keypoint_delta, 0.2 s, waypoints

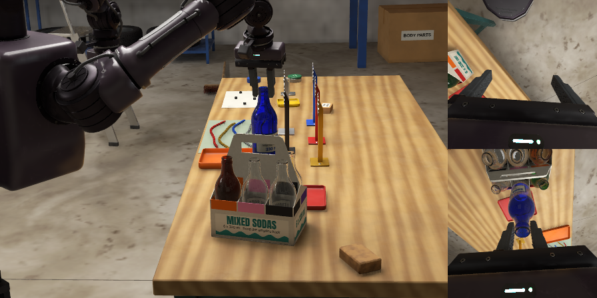R 80 438 1730, 8 97 23, -95 0 32, 28. L -302 468 1833, 0 100 0, -73 0 69, 110. Camera 773, -1 32 95, 100 3 0

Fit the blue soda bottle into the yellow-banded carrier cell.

R496523480472501507525501489 L500499498501501501501501501
